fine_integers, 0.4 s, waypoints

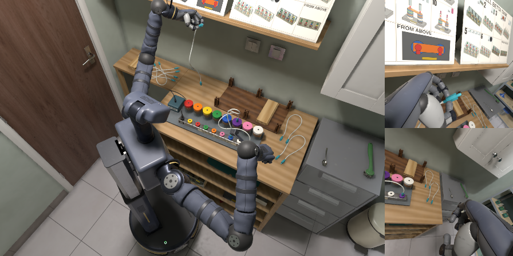R 422 -325 1229, 0 0 -100, 100 1 0, 15, tips 17 26 107, 17 68 108, 6 44 74, -10 40 66, -21 39 59. L 518 307 1479, 28 -77 -57, -94 -34 0, 1, tips 18 -35 105, 19 -57 107, 6 -45 63, -10 -43 56, -22 -42 51. Base. Camera -63 -646 2204, 27 51 -81, 86 -50 -3
42231,-32481,122863,22129,22256,-7,1476,1701,2602,10674,1710,6796,10779,621,4360,7371,-971,4016,6574,-2149,3947,5934,51840,30677,147942,19598,-13765,10225,67,1764,-3525,10544,1890,-5719,10727,645,-4464,6305,-1005,-4252,5598,-2198,-4199,5065,0,0,0

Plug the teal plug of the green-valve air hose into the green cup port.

42279,-32465,122816,22132,22259,-8,1488,1707,2631,10737,1724,6876,10783,620,4366,7387,-973,4019,6585,-2134,3946,5938,51899,30735,147905,19614,-13739,10265,0,1958,-5088,9605,2178,-4129,9759,644,-4466,6297,-1017,-4271,5585,-2162,-4201,5053,0,1,-6
